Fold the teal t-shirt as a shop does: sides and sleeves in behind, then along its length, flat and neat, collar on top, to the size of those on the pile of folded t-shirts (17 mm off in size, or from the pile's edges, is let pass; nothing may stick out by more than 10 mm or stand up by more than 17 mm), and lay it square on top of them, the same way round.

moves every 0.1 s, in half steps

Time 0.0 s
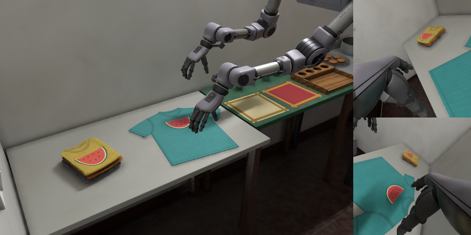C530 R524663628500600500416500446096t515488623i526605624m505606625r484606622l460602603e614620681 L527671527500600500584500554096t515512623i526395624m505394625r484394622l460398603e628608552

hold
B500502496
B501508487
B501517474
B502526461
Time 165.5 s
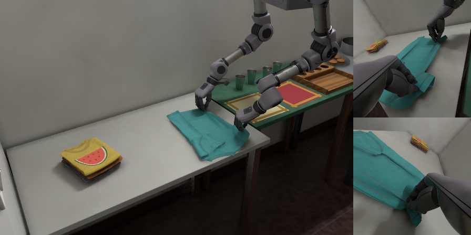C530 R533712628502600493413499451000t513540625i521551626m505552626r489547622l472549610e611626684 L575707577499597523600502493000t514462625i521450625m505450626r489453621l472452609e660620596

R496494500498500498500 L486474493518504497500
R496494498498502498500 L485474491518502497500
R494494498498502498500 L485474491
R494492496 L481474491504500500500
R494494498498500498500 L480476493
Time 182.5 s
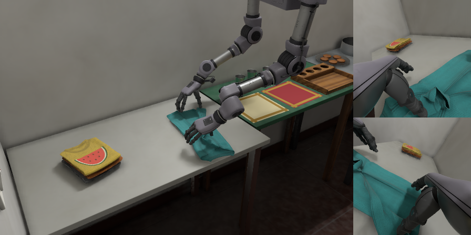C530 R515706620502597478411492456096t515488623i526605624m505606626r484606622l460603603e597629681 L524705555483594531597509524096t515513623i525399626m505394625r484394622l460398603e621629578

R498486500 L502486500500504500500
R500486500 L498486500
R500490500
hold
hold
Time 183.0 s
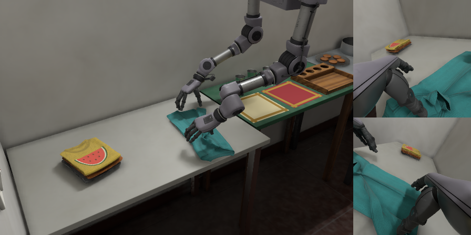C530 R515704620502597478411492456096t515488623i526605624m505606626r484606622l460603603e598629682 L524703555484594530597509523096t515513623i525399626m505394625r484394622l460398603e622629578

hold
hold
hold
hold
hold
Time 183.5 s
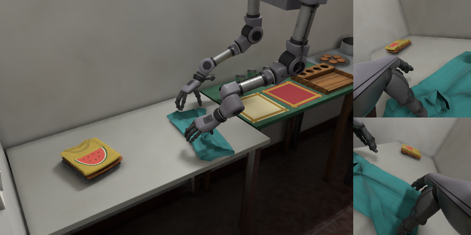C530 R515704620502597478411492456096t515488623i526605624m505606626r484606622l460603603e598629682 L524703555484594530597509523096t515513623i525399626m505394625r484394622l460398603e622629578

hold
hold
hold
hold
hold
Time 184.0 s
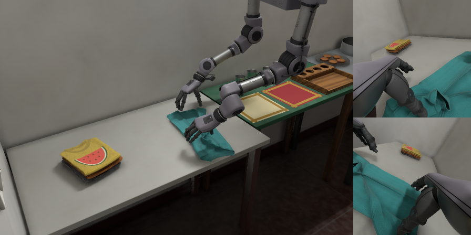C530 R515704620502597478411492456096t515488623i526605624m505606626r484606622l460603603e598629682 L524703555484594530597509523096t515513623i525399626m505394625r484394622l460398603e622629578

hold
hold
hold
hold
hold
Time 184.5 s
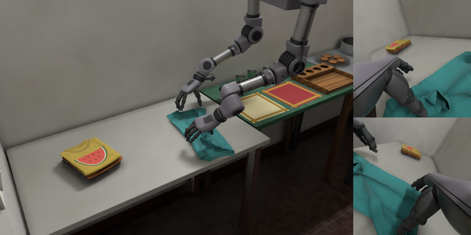C530 R515704620502597478411492456096t515488623i526605624m505606626r484606622l460603603e598629682 L524703555484594530597509523096t515513623i525399626m505394625r484394622l460398603e622629578

hold
hold
hold
hold
hold
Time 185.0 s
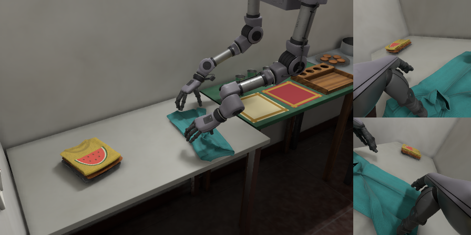C530 R515704620502597478411492456096t515488623i526605624m505606626r484606622l460603603e598629682 L524703555484594530597509523096t515513623i525399626m505394625r484394622l460398603e622629578

hold
hold
hold
hold
hold
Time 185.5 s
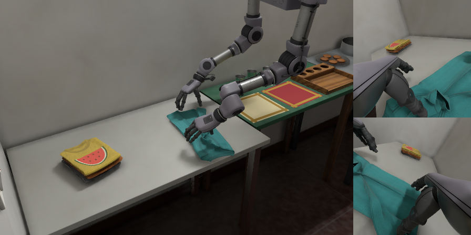C530 R515704620502597478411492456096t515488623i526605624m505606626r484606622l460603603e598629682 L524703555484594530597509523096t515513623i525399626m505394625r484394622l460398603e622629578

hold
hold
hold
hold
hold
